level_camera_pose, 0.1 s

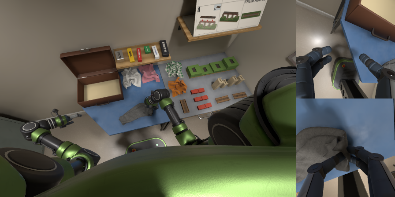R 31 872 317, 10 99 0, 99 -10 -6, 0, tips 0 -7 143, 12 10 146, -12 11 146. L -498 817 218, 15 91 39, 87 -31 38, 60, tips 0 39 145, 12 -38 147, -12 -38 146. Base. Camera 939, 0 91 41, 100 0 0
R508718329510599500599490494000t500500500i500500500m500500500 L375704305515591539587469538060t500500500i500500500m500500500 B500500500

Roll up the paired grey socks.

R505717329526596500596474497000t500505498i500494498m500495498
